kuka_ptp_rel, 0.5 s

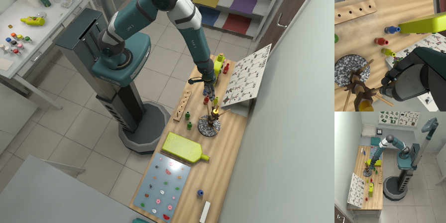R joints -14 42 117 2 -98, 539 81 279, 48 -50 -73, -10 79 -61, 0, tips 15 39 124, 21 54 125, 4 53 125. Torso joints 858. Base. Camera 550 -421 1163, -21 35 -91, 91 41 -6

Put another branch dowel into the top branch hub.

PTP_REL {A1 0.71, A2 1.44, A3 -1.63, A4 1.52, A5 -2.67}
GRIP(0.4)
